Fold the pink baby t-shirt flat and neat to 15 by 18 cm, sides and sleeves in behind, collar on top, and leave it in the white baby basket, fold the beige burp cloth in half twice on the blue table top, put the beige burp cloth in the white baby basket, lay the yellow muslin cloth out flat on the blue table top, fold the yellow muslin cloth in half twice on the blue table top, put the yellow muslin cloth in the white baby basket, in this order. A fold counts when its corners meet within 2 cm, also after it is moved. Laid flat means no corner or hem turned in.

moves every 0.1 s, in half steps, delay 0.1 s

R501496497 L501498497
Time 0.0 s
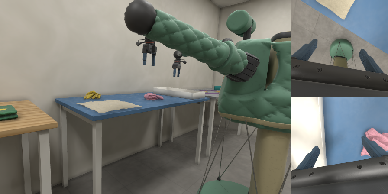C508 R580506669500600500452500412110e703419674 L507488531500600500548500588110e498451407

B502500498
B507499493
B513498487
B519497481
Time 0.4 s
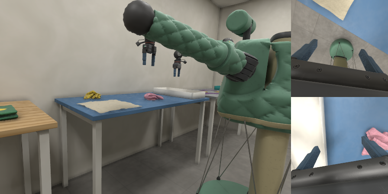C508 R581506672500600500450500414110e704419675 L506488536500600500550500587110e493451412

B524496475
B529495471
B533494467
B535494465
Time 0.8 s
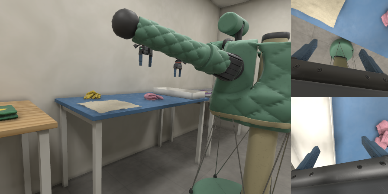C508 R588506690500600500441500419110e709419679 L499488562500600500559500581110e477451435

B536494463
B534493464
B534493465
B531495468
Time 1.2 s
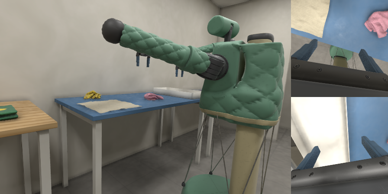C508 R596506705500600500434500425110e718419683 L496488586500600500566500575110e459451467

R501498497 B526496473
B522496478
B516497484
B509499491
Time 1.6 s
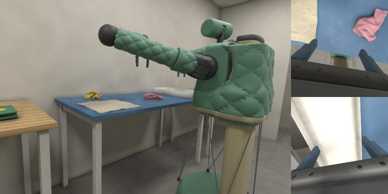C508 R603506716500600500429500430110e723419685 L494488605500600500571500570110e450451487

hold
hold
hold
hold
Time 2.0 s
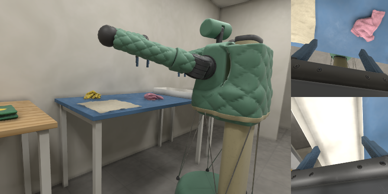C508 R604506716500600500428500430110e723419685 L494488605500600500572500570110e449451488

hold
hold
hold
hold
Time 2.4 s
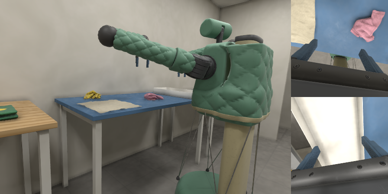C508 R603506716500600500428500430110e723419685 L494488605500600500572500570110e449451489

hold
hold
R502498499
R504498500
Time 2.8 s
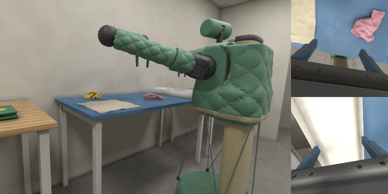C508 R603506716500600500428500430110e723419685 L494488605500600500572500570110e449451489

R506496499498502501500
R508494498499502503500
R511494499499502503500e497498499
R511494499499504503500e497496499
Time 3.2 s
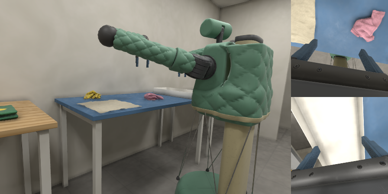C508 R605506717498600499428498431110e725421685 L494488605500600500572500570110e449451489

R512494501499504503500
R514494502499504503500e503502501
R518494500497504504500e505502497
R518494500497504504500e508504498
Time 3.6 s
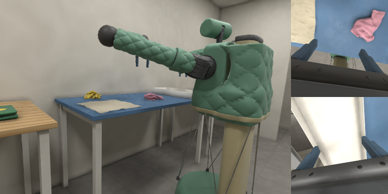C508 R608505718496600497425495434110e729422683 L494488605500600500572500570110e449451489

R518496500497504504500e511508499
R519496502497504504500e510506498
R521496501498504505500e512508497
R521494501496506506500e514510498
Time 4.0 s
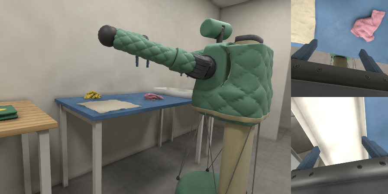C508 R612505718492600495424491436110e735425681 L494488605500600500572500570110e449451489

R522496500494506507500e514512498
R522498500494506507500e516514497
R521498499496506506500e516516497
R521498499494506507500e516518497
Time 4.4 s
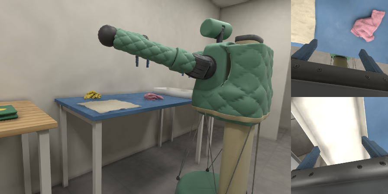C508 R617505719487599492421484440110e741429679 L494488605500600500572500570110e449451489

R521498497494506507500e519520498
R519500498495504509500e519522498
R519502498494504510500e519524498
R518504496494506510500e519528498
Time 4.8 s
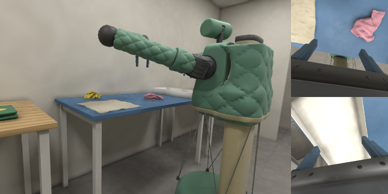C508 R621506719479597488421476444110e748435677 L494488605500600500572500570110e449451489

R517504494494506510500e517528499
R514504493492504511500e516530501
R512506492492504511500
R509506491492504511500
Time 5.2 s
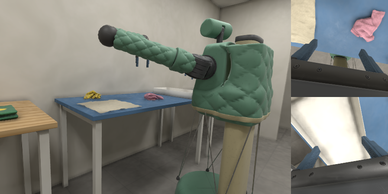C508 R624508719471594483421467449110e755443675 L494488605500600500572500570110e449451488

R508506489490502511500
R506508488490502511500
R501510488490502511500
R498508486491502513500e509552509
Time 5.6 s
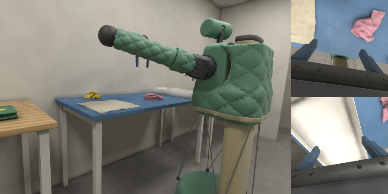C508 R625510717462590477423456453110e759451674 L494488605500600500572500570110e449451488

R494508483491500513500e511560510
R491508482491500513500e503566516
R487508482490500511500e502568519
R482508482490498511500e499570521
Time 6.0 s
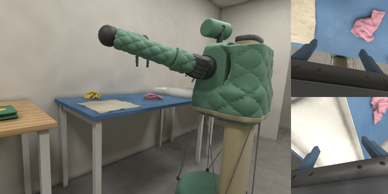C508 R623513714454584470428445457110e762461675 L494488605500600500572500570110e449451488

R479508479489496514500e496568520
R474506479489496514500e494570520
R472502478491496513500e490576525
R470502474491496513500e485572525
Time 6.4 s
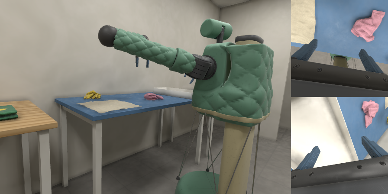C508 R617515710447576463435435460110e762473678 L494488605500600500572500570110e449451488

R465500472489494514500e481570529
R463502473490494511500e474568530
R460496472490494511500
R460500472492492511500
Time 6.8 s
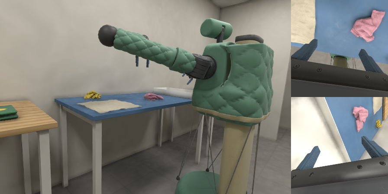C508 R609516705442567454444426463110e758484682 L494488605500600500572500570110e449451488

R458498473492492511500e465560534
R457498474493492508500e457554536
R455498475494492505500e454548538
R453502476495492503500e447546538
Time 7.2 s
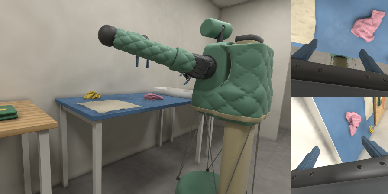C508 R600516700441561447450421464110e751493688 L494488605500600500572500570110e449451488

R451504477496492500500e444542540
R450508479496494497500e439534540
R448508480498494496500e435534540
R447508481499494494500e435526540
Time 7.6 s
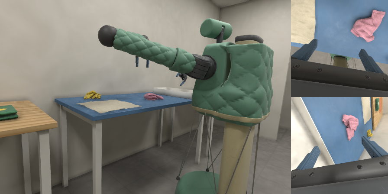C508 R588518696445560442451421464110e740500696 L494488605500600500572500570110e449451488

R448508480501494493500e434520538
R446508479503492492500e424516541
R445506477503492492500e423510539
R445504477505494491500e424504536
